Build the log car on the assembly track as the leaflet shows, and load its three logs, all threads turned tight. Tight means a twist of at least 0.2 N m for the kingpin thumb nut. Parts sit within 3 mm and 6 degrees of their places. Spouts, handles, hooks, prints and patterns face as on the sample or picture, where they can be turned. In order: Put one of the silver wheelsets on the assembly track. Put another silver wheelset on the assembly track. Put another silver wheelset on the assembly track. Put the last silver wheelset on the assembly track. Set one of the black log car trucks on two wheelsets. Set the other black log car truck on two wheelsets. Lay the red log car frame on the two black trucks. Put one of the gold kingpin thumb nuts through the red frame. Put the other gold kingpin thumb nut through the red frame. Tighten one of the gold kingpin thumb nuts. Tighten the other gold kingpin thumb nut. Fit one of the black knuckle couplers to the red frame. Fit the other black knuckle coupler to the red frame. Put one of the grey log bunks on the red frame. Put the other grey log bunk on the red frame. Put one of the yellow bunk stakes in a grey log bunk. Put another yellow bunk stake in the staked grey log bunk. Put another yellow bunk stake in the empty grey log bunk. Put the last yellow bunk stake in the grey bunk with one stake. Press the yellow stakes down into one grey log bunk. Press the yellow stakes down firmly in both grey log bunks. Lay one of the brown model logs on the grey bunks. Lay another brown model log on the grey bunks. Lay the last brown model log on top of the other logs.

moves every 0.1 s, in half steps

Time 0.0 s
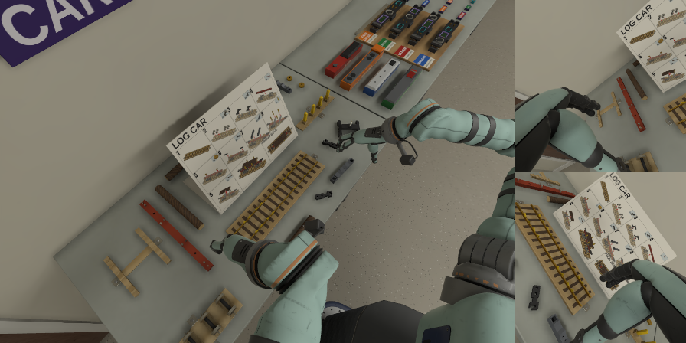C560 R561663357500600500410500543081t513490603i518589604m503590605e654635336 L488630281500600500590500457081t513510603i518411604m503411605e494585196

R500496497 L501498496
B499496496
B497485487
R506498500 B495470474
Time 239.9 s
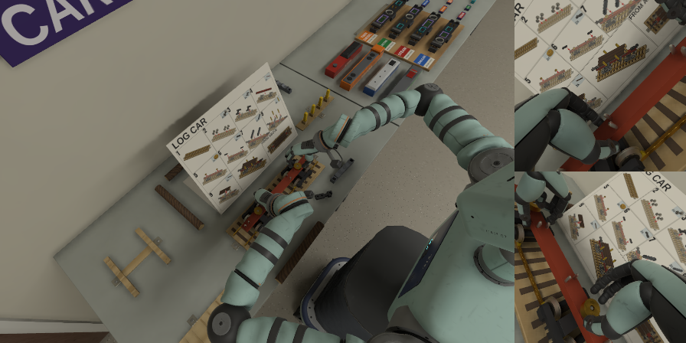C560 R524692367492599488403495525029t509519603i521562605m504559605e618654397 L496698335495600504576507435010t513477604i513448605m505462553e479658252

R501488503480490503500t503481501i499517500m501519501
Rt502482501i499516500m501518501
Rt500483500i500517499m501517501
R499496497t500488499m501512500
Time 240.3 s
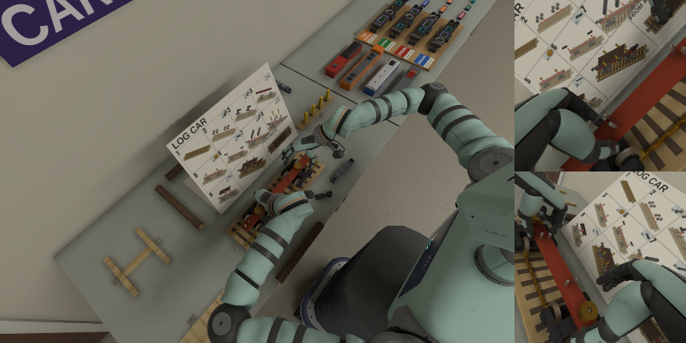C560 R524690367492597479402496521074t513496605i520583606m505583606e620654397 L496698335495600504576507435010t513477604i513448605m505462553e479658252

Ri500506499m500507499
hold
Ri499500500m500497500
Ri496500500m499479497
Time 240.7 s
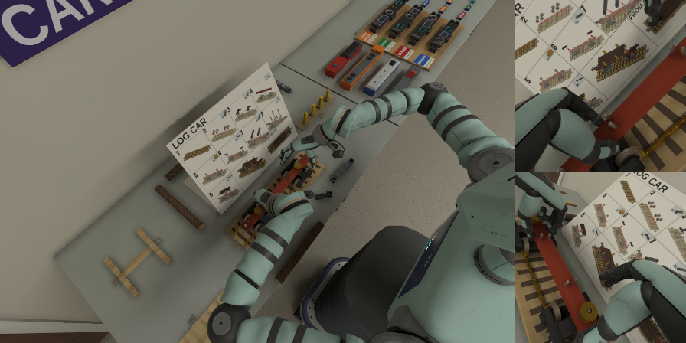C560 R524690367492597479402496521081t512490603i520589604m505589605e620654397 L496698335495600504576507435010t513477604i513448605m505462553e479658252

Ri494500500m499457482
R501498498i494500500m500454462
Rm500470465
hold
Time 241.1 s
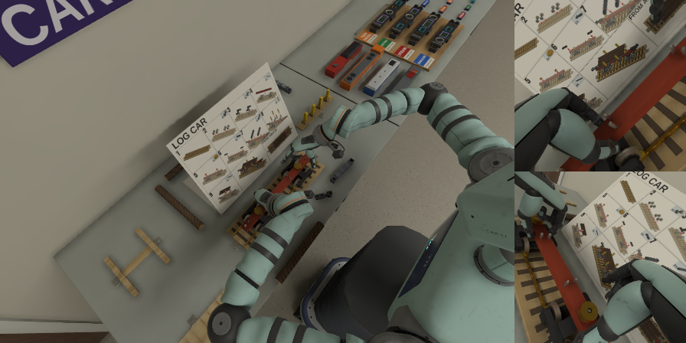C560 R524690367492597479402496521061t512489603i514588604m505539573e620654397 L496698335495600504576507435010t513477604i513448605m505462553e479658252

hold
Rm501499495
Rm501500496
hold
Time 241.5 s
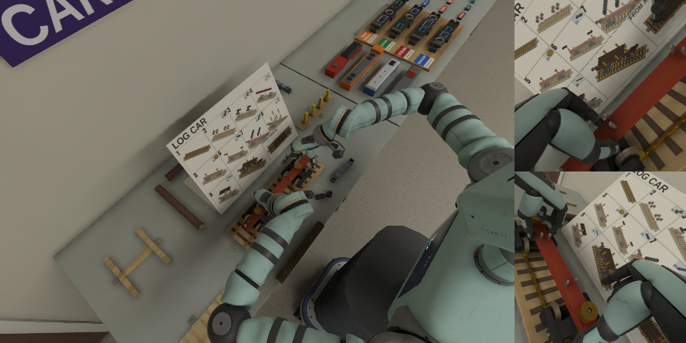C560 R524690367492597479402496521060t512490603i513587604m505536564e620654397 L496698335495600504576507435010t513477604i513448605m505462553e479658252

hold
hold
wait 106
R501500498494502503500t500508501i499496501
R502502501488504505500t500514501i499491501
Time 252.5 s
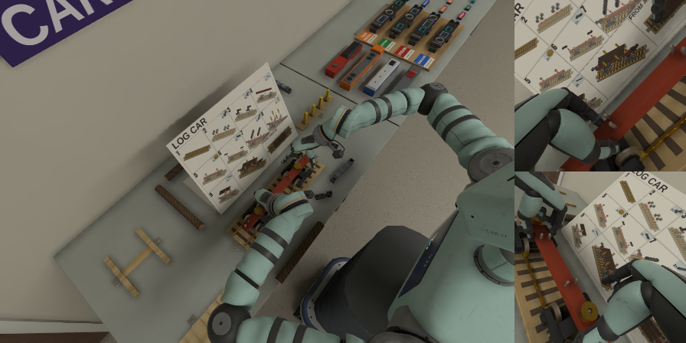C560 R524690367491597477402496521058t513491604i513586605m506537563e621654397 L496698335495600504576507435010t513477604i513448605m505462553e479658252

R503502504485506503500t500515501i500488501
R501502503480506503500t500512500i500492499
R502502501478508504500t500513500
R502504501478508504500t500514500i500495499
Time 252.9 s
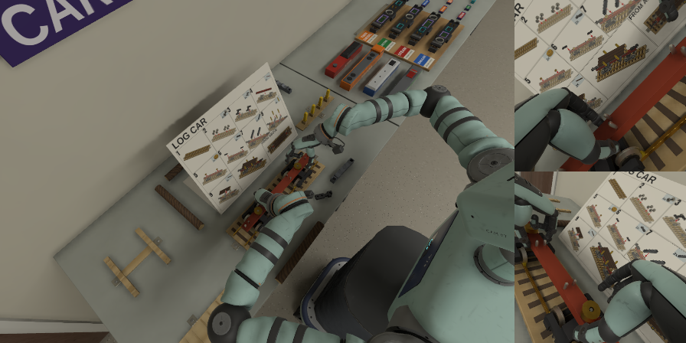C560 R524691367487592464404496527034t513508604i513573605m506537563e624657397 L496698335495600504576507435010t513477604i513448605m505462553e479658252

R502504501477508506500t500512500i500490500
R502504501476510508500t500509500i500488500
R502506501476510508500t500509500i500488500
R502506501474508507500t500509500i500488500
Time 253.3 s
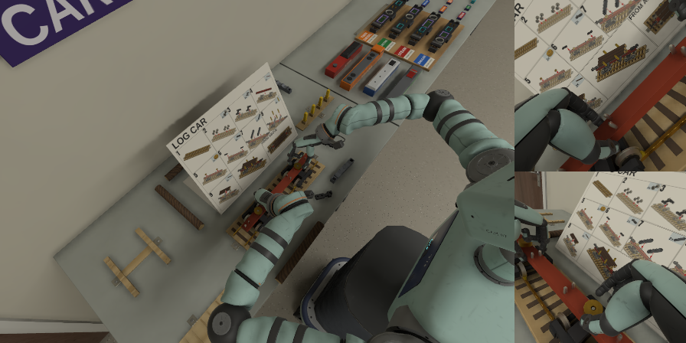C560 R524693367479583449406497534016t513521605i513562605m506537563e628661396 L496698335495600504576507435010t513477604i513448605m505462553e479658252

R502506501476508508500t500506500i500490500
R502506501478510507500t500505498i501494498m500500499
R502506501478508507500t502517493i503484493m500500497
R502506501481506506500t503528487i505474488
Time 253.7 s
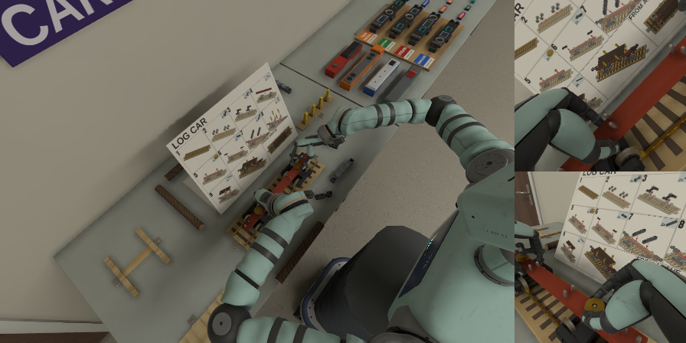C560 R524693367472573438408499540010t513524605i513556605m506537562e632665394 L496698335495600504576507435010t513477604i513447605m505462553e479658252

R502504501484506505500t503528487i504474488m500500497
R504502502486506504500t503530486i505472487m500500497
R502502501492504503500
R501500503499504502500m500500497
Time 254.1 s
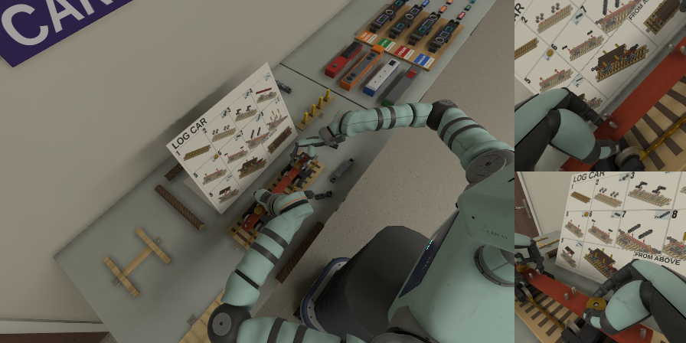C560 R524694367467564430410500543007t514526603i514554604m506537558e634668393 L496698335495600504576507435010t513477604i513447605m505462553e479658252

R502500501500514500500
R504502502500526500500 Lt502471489i506529485
R505502503500532500500m500500498
R505500503503534499500
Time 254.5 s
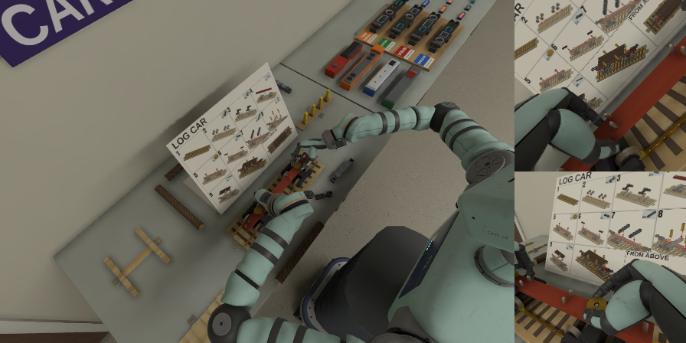C560 R524694367456563436418500557007t513526604i514554605m506537556e636670392 L496698335495600504576507435010t513477604i513447605m505462553e479658252

R505502503503534499500
R505502503500534500500m500500498
R505500503500536500500
R506502505501536498500
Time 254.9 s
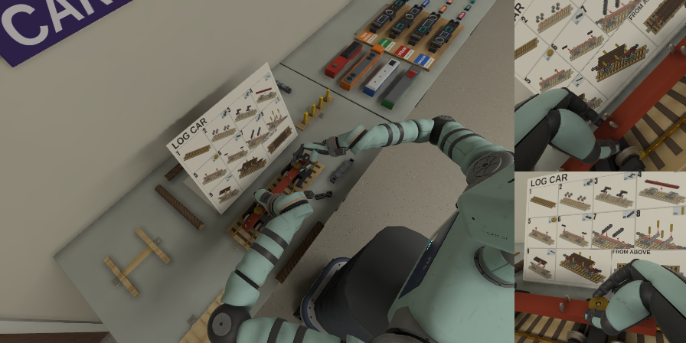C560 R524694366442563448434500575004t513528603i514553605m506537554e637680386 L496698335495600504576507435010t514477605i513448605m505462553e479658252

R508500506503536499500t503526488i504473486m500501499
R512498504503534499500
R513498505501534498500
R511500506500532500500
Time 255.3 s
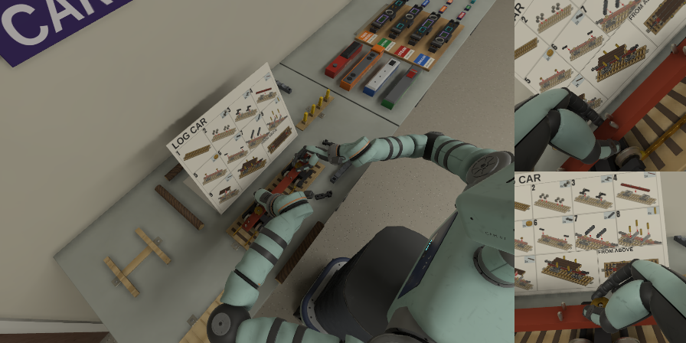C560 R523694366432564464454500589002t515529603i515551604m506538553e633690379 L496698335495600504576507435010t514478605i513448605m505462553e479658253

R510500507500522500500t501526487i503476488
hold
hold
hold
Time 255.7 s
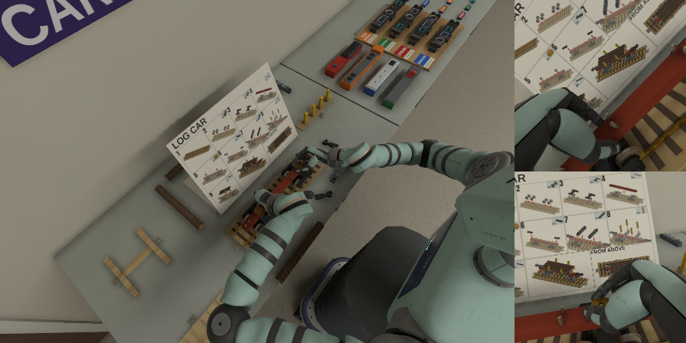C560 R523694366429563470461501592002t515529603i515550604m506538553e631693376 L496698335495600504576507435010t514478605i513448605m505462553e479658253

R504498502500500500500
hold
Rt501527487i504474486
Rt498516492i504478488
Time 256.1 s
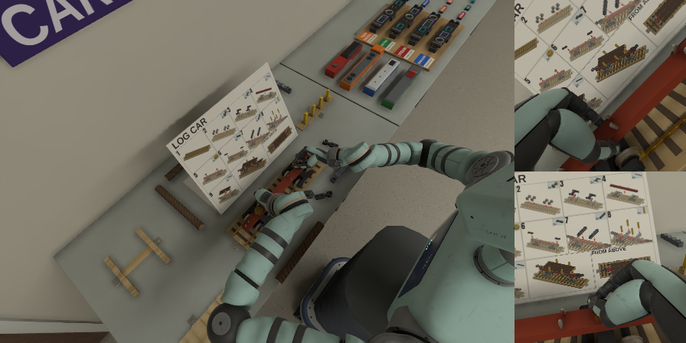C560 R522694366429563469461501592000t519541598i514546603m506538553e631693376 L496698335495600504576507435010t513478605i513448605m505462553e479658252

Ri505477487
Rt498516492i505476487
R503498499500500500500t498516491
Ri505476486
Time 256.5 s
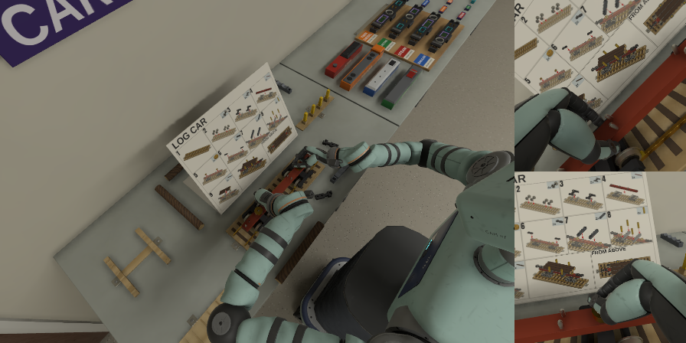C560 R522694366429563469461501592000t520543599i514546603m506538553e630693376 L496698335495600504576507435010t513478605i513448605m505462553e479658252

Rt498515490i505476486
hold
R501496498
Rt498514490i504477487
Rt498513489
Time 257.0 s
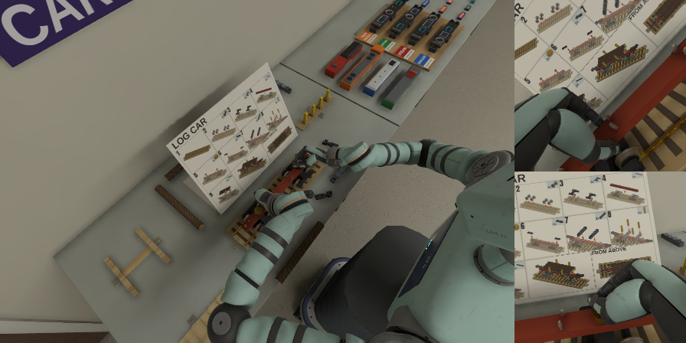C560 R522694366429563469461501592000t520543599i514545603m506538553e630693376 L496698335495600504576507435010t513478605i513448605m505462553e479658252

Rt499513489i504478487
R504498497t499512490i503480488
R511498501503502499500t497502497i500491496m500500502
R516498504503500499500t495481503i497511503m500499506
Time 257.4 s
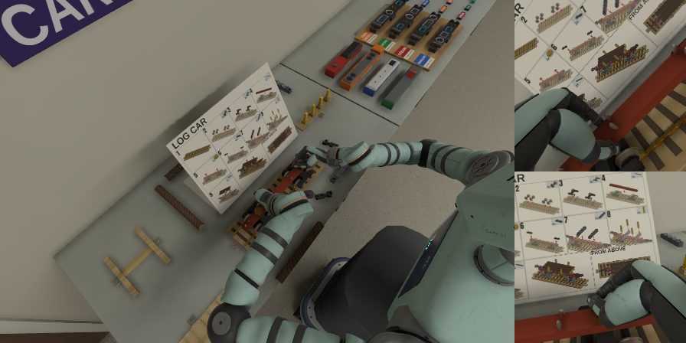C560 R523694367429563470461501592000t520541598i514544603m506538553e631693376 L496698335495600504576507435010t513479605i513449605m505462553e479658252

R515496506503488499500t495472504i497524505
R512496507503474499500t493470505i497525504
R505496503500468500500t491473504
R499496502500468500500t493479502m499500502
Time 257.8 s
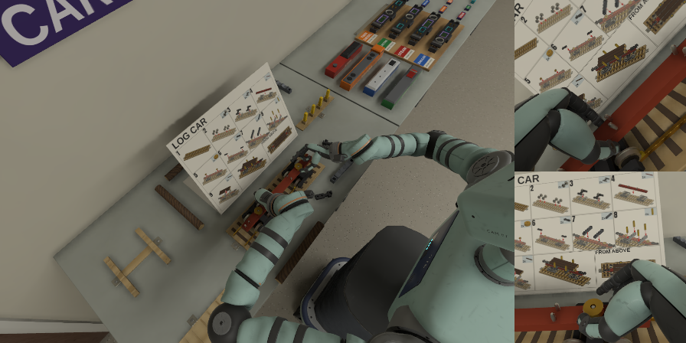C560 R525694367434564459447500585027t515514602i511570608m506537558e636687381 L496698335495600504576507435010t512478605i513448605m505462553e479658252

R496494503500468500500t497494502
R498496504500468500500t500503501i500501500
R499496502502468501500t501507501m500500502
R499496502500468500500
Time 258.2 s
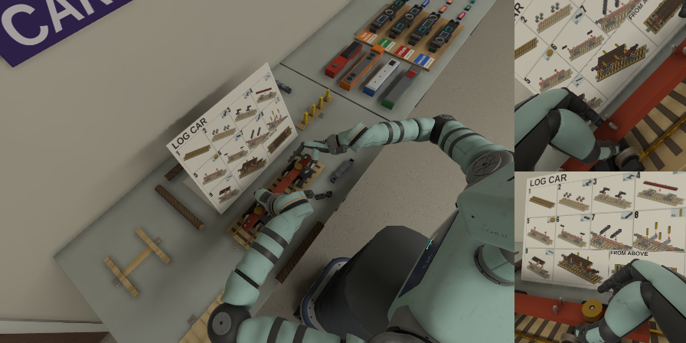C560 R524694368446564445428500570033t513509604i511572608m505537560e638677388 L496698335495600504576506435010t513478605i513448605m505462553e479658252

R497498501500468500500m500500502
R497498501500468500500t500502500
R498500499500468500500
R498500499501470498500e478466516
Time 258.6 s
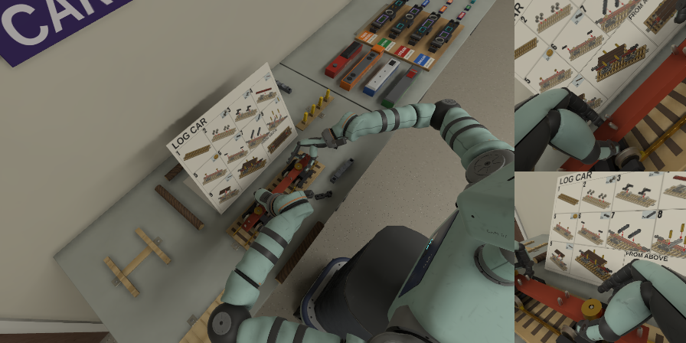C560 R524694368459564435415500553030t513512604i511572608m505536562e635666393 L496698335495600504576506435010t513478605i513448605m505462553e479658252

R499498497501482498500
R500496496500494500500
hold
hold
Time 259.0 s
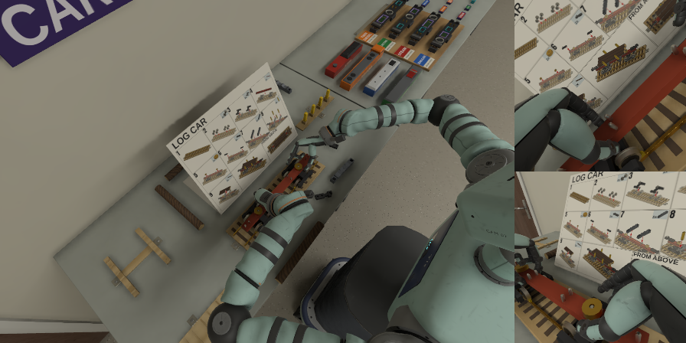C560 R524694368467564431410500543029t513512604i511572608m505537562e634664394 L496698335495600504576506435010t513478605i513448605m505462553e479658252

hold
hold
hold
Lt503470487i505527486
hold
hold
hold
hold
hold
hold
hold
hold
hold
hold
hold
hold
hold
Lt504470488
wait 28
R501498498500496500500t500503500i501513497
R502498496500494500500t499508500i500508498
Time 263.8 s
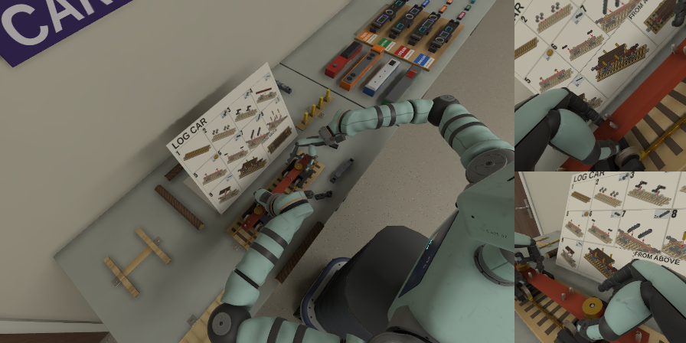C560 R525694368468564430409500542030t513514604i511577607m505537562e633664394 L496698335495600504576507435010t513478604i514448605m505462553e479658252

R502498496500496500500t499511500i500503499
R501498498500498500500t500510501
Rt500509500
Rt500496500i500504499
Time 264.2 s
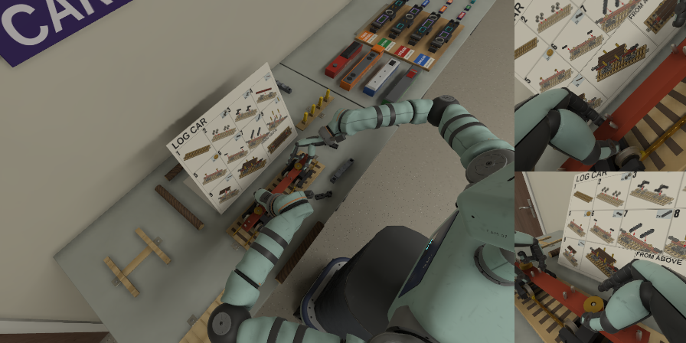C560 R525694367469564429409500540020t513523605i512574607m505537562e633664394 L496698335495600504576507435010t513478604i514448605m505462553e479658252

Rt501505498i500506499m500500499
Rt502516494i500494501m500500497
Rt503529488i501478500 Lt505470488
Rt503528488i501474500m500500497
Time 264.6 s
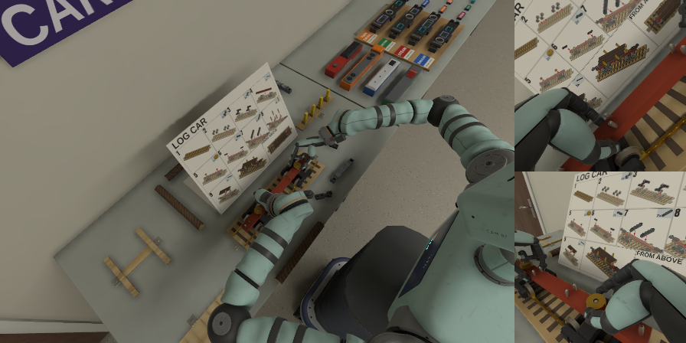C560 R525695367469564429408500540007t514530602i512563608m505537559e633664394 L496698335494600504576507435010t514477604i514447605m505462553e479658252

Ri501481499m500500497
Rt503530491i504474488
Rt502532492i503481492m500500497
Rt501526495i502491496
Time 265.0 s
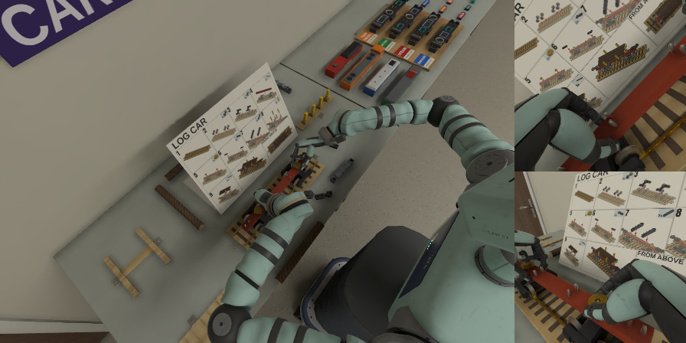C560 R525695367469564429408500540003t514531606i512558606m505537556e633665394 L496698334495600504576507435010t515477604i514447605m505462553e479658252

Rt500518496i501502500m500500498
Rt499515496m500500498 Lt503472489
Rt497512497i500501500m500501499
Rt497511497m500500501
R500498500500500500500m500500502
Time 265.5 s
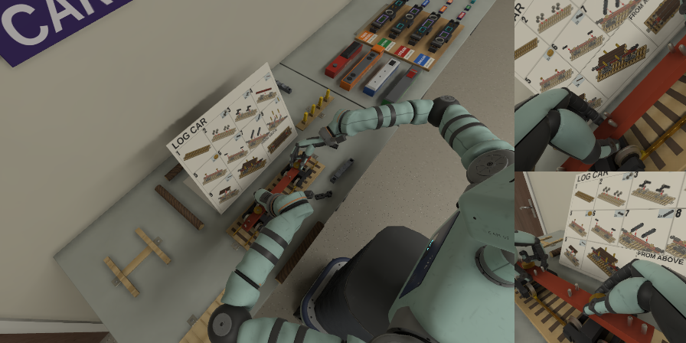C560 R525694367469564429408500540004t515533606i513561606m505537554e633665394 L496698334495600504576507435009t514477604i514447605m505462553e479658252

Rm500500503
Ri501499499
Rm500500502
Rt499507498m500500501
Rt500502500i500500501m500500499
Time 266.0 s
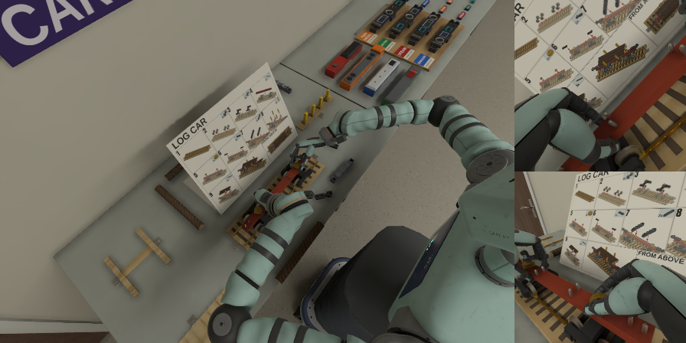C560 R525694366469563429408500540004t515533606i513562605m505537558e633665394 L496698334495600504576507435010t514477604i514447605m505462553e479658252

Rt500499500i499501501
Ri499502501
Rt499500500i499503500
Rt499499499i500503499
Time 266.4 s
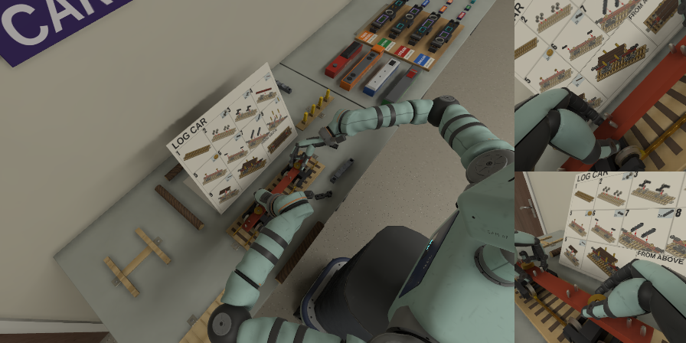C560 R525694367469563429408500540008t515529607i512564606m505537557e633664394 L496698334495600504576507435010t514477604i514447605m505462553e479658252

Rt498493498i500506499m500500501
Rt498486496i500509499m500499503
Rt498478495i500511500m500500504
Rt498486498i500507500m500500504
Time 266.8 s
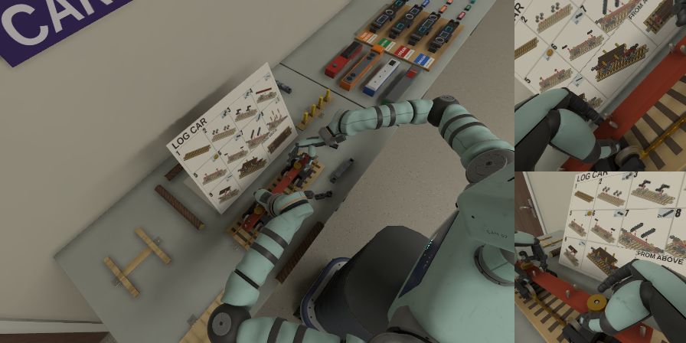C560 R525694367469564429408500540024t514518604i512573605m505536559e633664394 L496698334495600504576507435010t514477604i514447605m505462553e479658252

Rt499494500i500501500m500500503
Ri500497500
Ri500496500
Ri500496500
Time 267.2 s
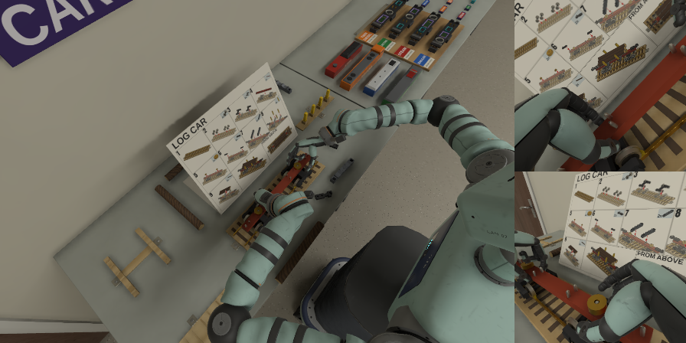C560 R525694367469564429408500540031t513511604i512573605m505536562e633664394 L496698334495600504576507435010t514477604i514447605m505462553e479658252

Ri500495500
Ri500495500
hold
hold
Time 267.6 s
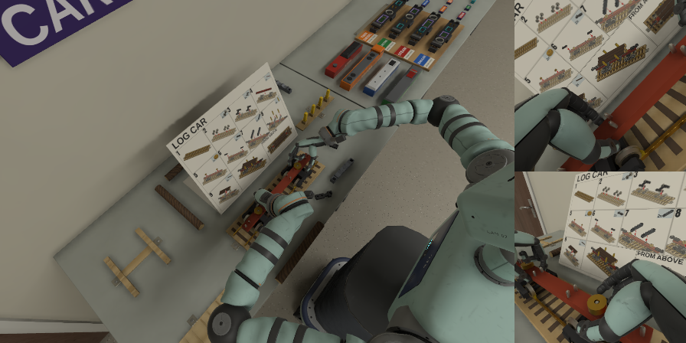C560 R525694367469564429408500540028t513512604i512567605m505536562e633664394 L496698334495600504576507435010t514477604i514447605m505462553e479658252

R500496500
R501490503
R502486505
R500484504
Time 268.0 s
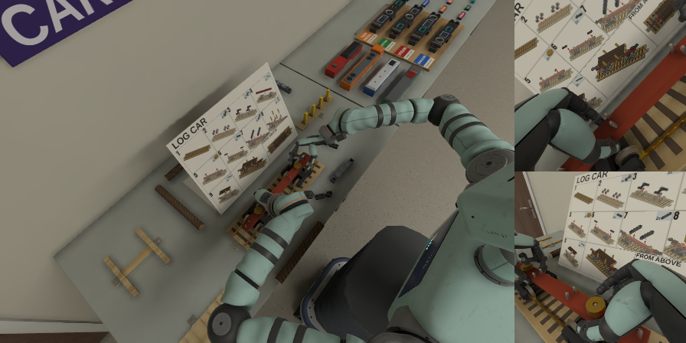C560 R525693368469564429408500540027t513512604i512567605m505536562e634664395 L496698334495600504576507435010t514477604i514447605m505462553e479658252

R501486503
hold
hold
R497500496502502501500i500499500
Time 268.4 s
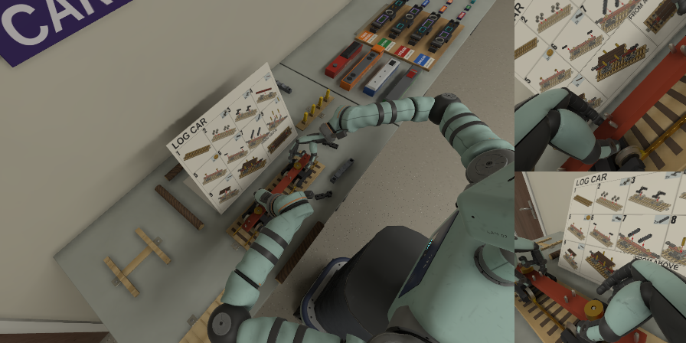C560 R525692368469564429408500540027t513512604i512567605m505536562e634663395 L496698334495600504576507435010t514477604i514447605m505462553e479658252

R496504495502504501500t500504501i500495500
R497508496502504501500
R501510498500504500500t500505500i500494500
R501508498500504500500t500505500
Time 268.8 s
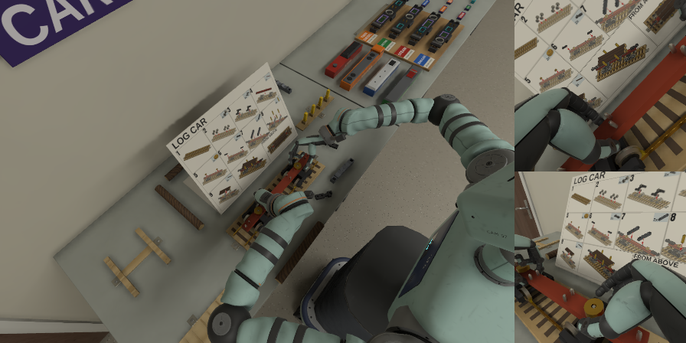C560 R524694368467564431410500543021t513515605i512562606m505536562e634664395 L496698334495600504576507435010t514477604i514447605m505462553e479658252

Rt500504499i500495499
R501500498t501512498i502488497m500500498
Rt500501500i500498500m500500501
Ri500503501m500500501
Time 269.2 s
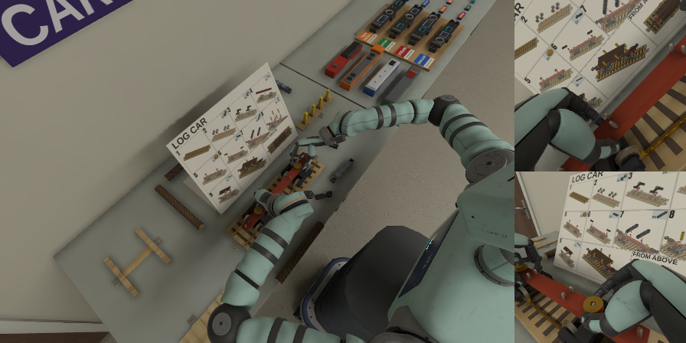C560 R524694368466564431410499544013t513521604i513557605m505536562e634664394 L496698335495600504576507435010t514477604i514447605m505462553e479658252

Ri499504501
Rt500501500i500499500
Rt500505500i500495500
hold
Rt500505500i500495500
Rt500506499i501493498
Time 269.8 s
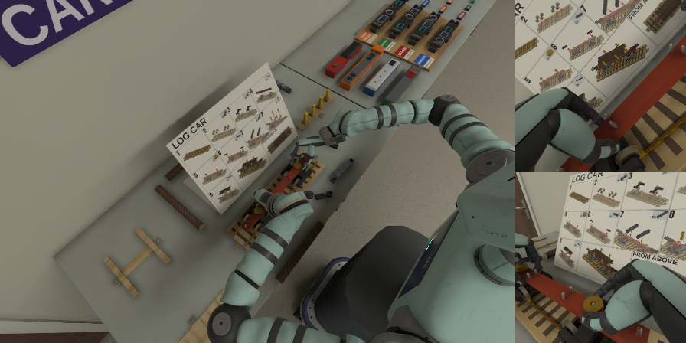C560 R524694368466564431410499544010t513523605i513556606m505536562e634664394 L496698335495600504576507435010t514477604i514447605m505462553e479658252

Rt502518494i503481493m500500498
Rt503529487i505471486m500500497
Rt503531486i505469485
Rt503531485m500500497
Rt503530486i505469484m500500497
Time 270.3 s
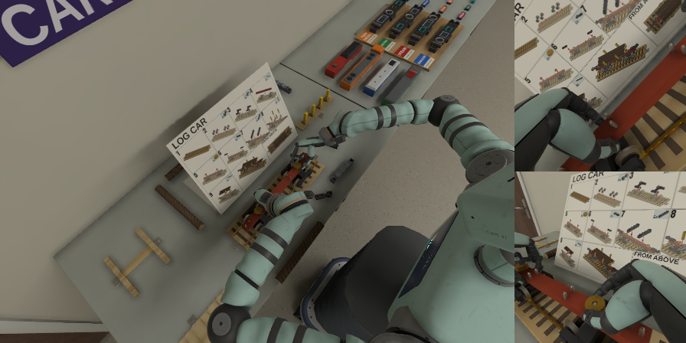C560 R524695367466564431410499544007t513526604i514554605m505536559e634664394 L496698334495600504576507435010t514477604i514447605m505462553e479658252

hold
Rm500500497
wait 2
R503496504500506500500m500500498
R504496505500514500500
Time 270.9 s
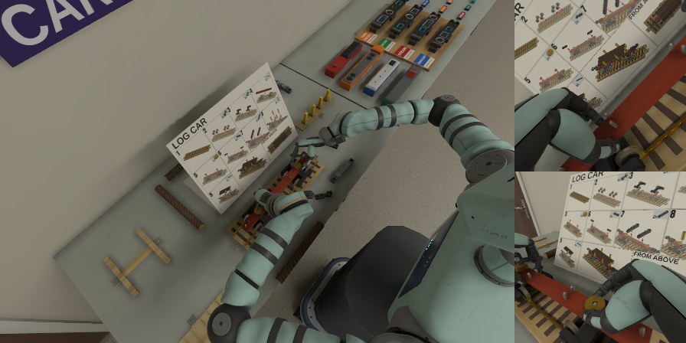C560 R524695367465564431411500545007t513526604i514554605m505537555e634664394 L496698334495600504576507435010t514477604i514447605m505462553e479658252

R506498505500522500500
R506496505500530500500t504530486m500501499
R507496504502534501500
R506496501502534501500
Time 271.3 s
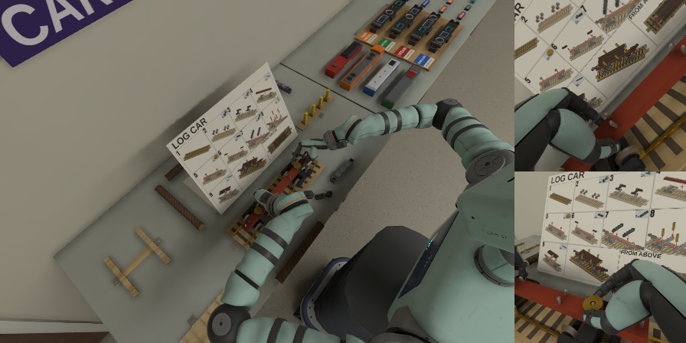C560 R525694368452564440421499562008t513525604i514554605m505537553e637668392 L496698334495600504576507435010t514477604i514447605m505462553e479658252

R505498498500532500500
R504498497500532500500
R504498497500530500500
R504500497500528500500
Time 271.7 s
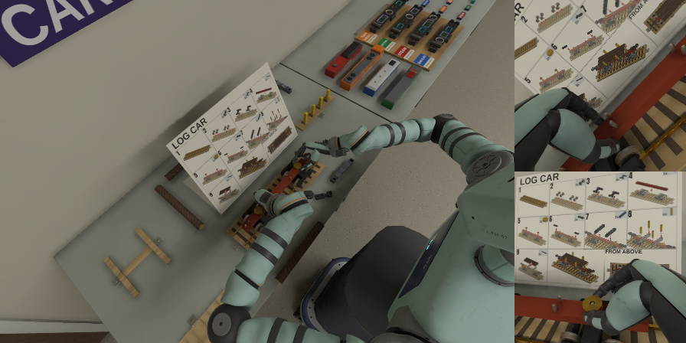C560 R525694368440564452438500578008t511525604i514554605m505537553e638678387 L496698334495600504576507435010t514477604i514447605m505462553e479658252

R502500496500518500500
hold
Rt509529486i505469484
R502500501
Rt507523491i503476490
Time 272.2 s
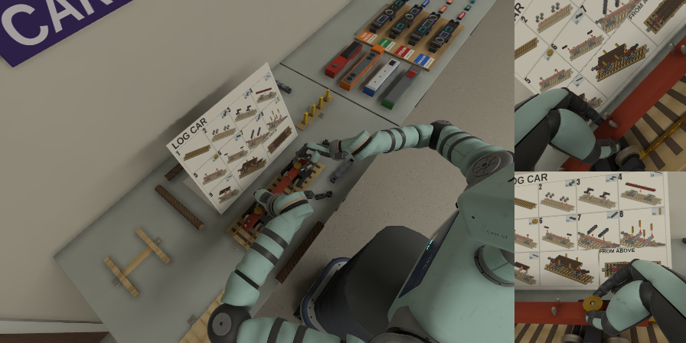C560 R525694368437564457444500583007t510526603i514555605m505537553e637682385 L496698334495600504576507435010t514477604i514447605m505462553e479658252

Rt502508498i501491498
Rt499500500i500501500
Rt499499500
Rt500498500i500501500
Rt500498500i500502500
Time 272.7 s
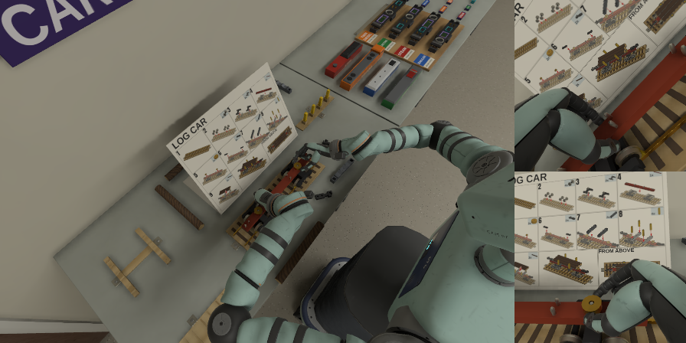C560 R525695368436564457444500583012t510523604i514557606m505537553e637682385 L496698335495600504576507435010t514477604i514447605m505462553e479658252

Rt500494500i500505500m500500501
Rt502491500i500507499m500499505
Rt502493500i499504499m500499506
Rt502497501i499501500m500499506
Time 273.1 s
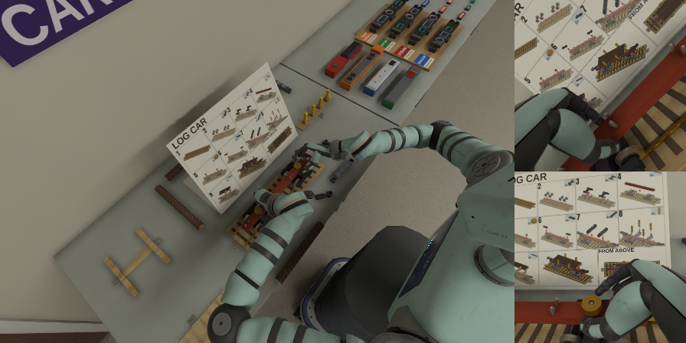C560 R525695368436564457444500583022t511515604i513563605m505536558e637682385 L496698335495600504576507435010t514477604i514447605m505462553e479658252

Rm500500504
Rm500500503
Rt501501500
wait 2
R498496499500486500500
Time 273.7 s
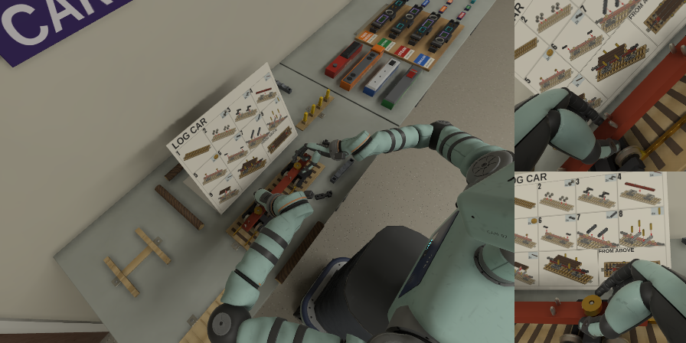C560 R525695368436564457444500583020t512516605i513562606m505536562e637682385 L496698335495600504576507435010t514477604i514447605m505462553e479658252

R496494503500474500500i500499500
R496494503499468502500t500505499i500495499
R497496501500468500500t500502500i500497500
R497498501500470500500t500507500i500493500
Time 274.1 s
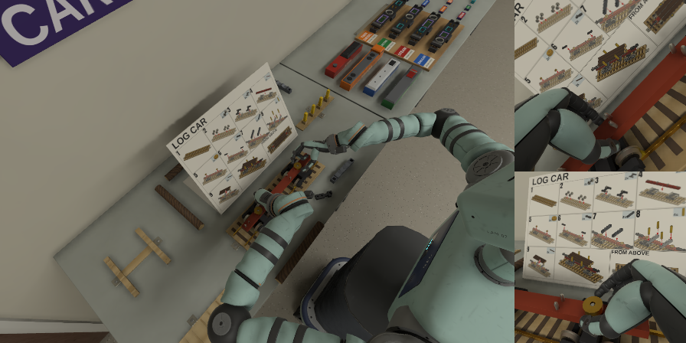C560 R525694368447564444427500569016t513519604i513559605m505536562e637672391 L496698335495600504576507435010t514477604i514447605m505462553e479658252

R498498499500474500500t500510500i500490500
R500498500500484500500t501510498i501490498e492464516
Rt502521493i503480492m500500498
R503498499500506500500t504531486i506471485m500500497
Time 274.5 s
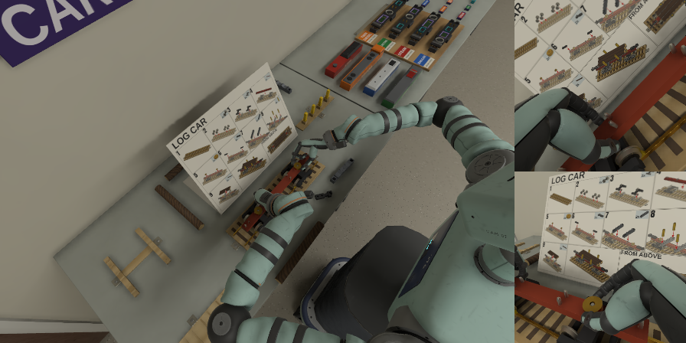C560 R524694368455564438419500559010t513523605i513554606m505536562e636665394 L496698335495600504576507435010t514477604i514447605m505462553e479658252

R504496500500516500500
R505496498500524500500t503532485i506470485m500500497
R505498498500530500500
R505498498500532500500m500500497
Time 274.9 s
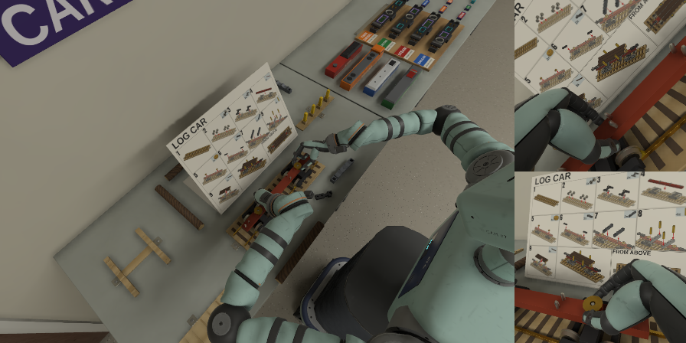C560 R525694368445564446430500571008t512525604i513554605m505536558e638673390 L496698335495600504576507435010t514477604i514447605m505462553e479658252

R504498497500528500500
R504498497500524500500
R503498499500520500500t506529486i505468483m500500498
R502500501502512501500
